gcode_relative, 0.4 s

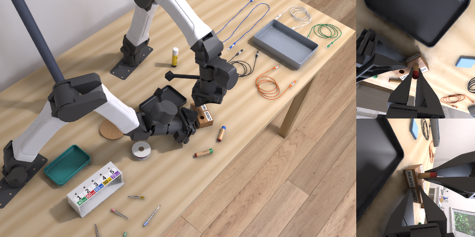R 390 189 25, 53 75 -41, 25 32 91, 20. L 384 223 55, 17 2 -99, -13 99 0, 13. Camera 718 -614 1159, -26 54 -80, 85 52 7

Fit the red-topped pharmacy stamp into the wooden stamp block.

T1 G91 G1 X0.0 Y0.0 Z0.0 A0.0 B0.0 C0.0 S20.2
T2 G91 G1 X-1.2 Y0.3 Z-6.3 A0.1 B0.6 C0.0 S31.8
